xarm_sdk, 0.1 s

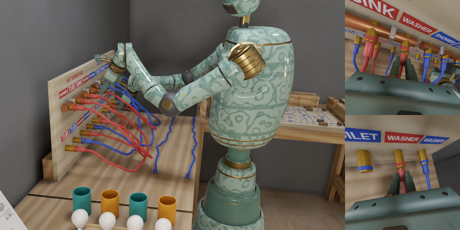R 614 -268 912, 51 -39 -76, 0 -89 46, 15. L 611 50 1079, 51 -22 -83, -1 -97 25, 15. Base. Camera 193 1431 1460, 8 -94 -32, -99 -10 6
right.set_servo_cartesian([614.5, -268.1, 912.5, 149.2, -27.1, 15.1])
right.set_gripper_position(118)
left.set_servo_cartesian([611.0, 50.1, 1078.8, 163.3, -29.9, 8.1])
left.set_gripper_position(118)
base.move(0.0, 0.0, 0.0)

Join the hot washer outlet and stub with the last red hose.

right.set_servo_cartesian([630.6, -270.3, 911.8, 148.9, -27.4, 15.3])
right.set_gripper_position(1)
left.set_servo_cartesian([626.6, 51.8, 1077.7, 163.2, -30.4, 8.4])
left.set_gripper_position(2)
base.move(-0.4, 0.0, 0.0)
